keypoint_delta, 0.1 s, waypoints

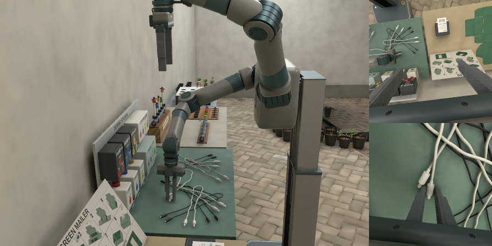R -92 872 1501, -4 99 -15, 97 0 -26, 21. L -68 175 1174, 0 100 0, -11 0 -99, 128. Base. Camera 887, -1 31 95, 100 3 0

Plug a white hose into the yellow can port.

R506501507 L500500500501500501501500501 B499500500
